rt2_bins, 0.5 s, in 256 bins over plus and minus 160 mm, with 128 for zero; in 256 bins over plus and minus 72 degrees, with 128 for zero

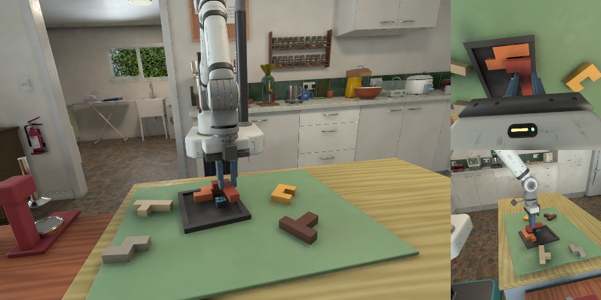R 543 44 61, 0 -1 -100, -25 97 -1, 23. Camera 1074 40 312, -96 1 -29, 2 100 -5

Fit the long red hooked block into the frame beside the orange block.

0 127 128 120 128 129 128 221
